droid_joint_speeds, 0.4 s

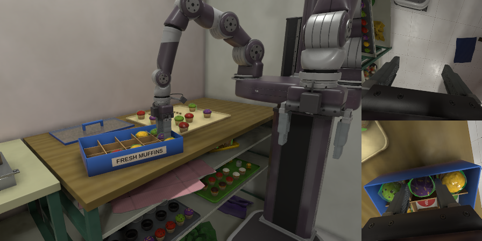R joints 26 50 6 107 0 17 -10, 405 -360 55, 0 0 -100, 27 96 0, 56. L joints -2 33 8 103 0 36 2, 466 175 172, 0 0 -100, 0 100 0, 94. Torso joints 743. Base. Camera 967 282 358, -69 -67 -28, -69 72 -2

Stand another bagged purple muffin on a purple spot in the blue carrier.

[0.00, -0.11, -0.02, 0.06, 0.00, 0.07, 0.00, 0.29, 0.00, 0.00, 0.00, 0.00, 0.00, 0.00, 0.00, 0.00, 0.000, 0.000, 0.000, 0.000]
